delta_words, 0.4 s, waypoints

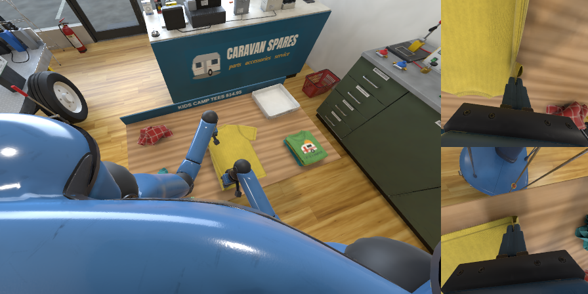R 29 814 196, -29 95 -10, -90 -31 -31, 2. L -81 763 451, -14 99 5, -94 -12 -33, 4. Base. Head 15 62. Camera 868, 0 88 47, 100 0 0

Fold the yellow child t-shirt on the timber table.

R right 20 up 2 away 7 tipnear 2 tipleft 5 close 1 L right 42 up 3 away 14 tipaway 1 tipleft 2 close 1 B500500500
